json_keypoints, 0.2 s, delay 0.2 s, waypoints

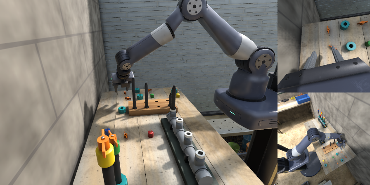R 659 -178 80, 12 -55 -83, -98 -21 0, 52. Base. Camera 628 636 401, -7 -92 -39, -99 10 -4
{"arm": {"points": [644.0, -112.8, 179.7, 693.8, -170.7, 80.4, 623.3, -186.0, 80.1]}, "base": [0.0, 0.0, 0.000]}

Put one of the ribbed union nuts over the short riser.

{"arm": {"points": [580.7, -129.6, 180.7, 635.6, -181.5, 80.7, 567.3, -204.6, 81.1]}, "base": [0.2, 0.2, 0.000]}
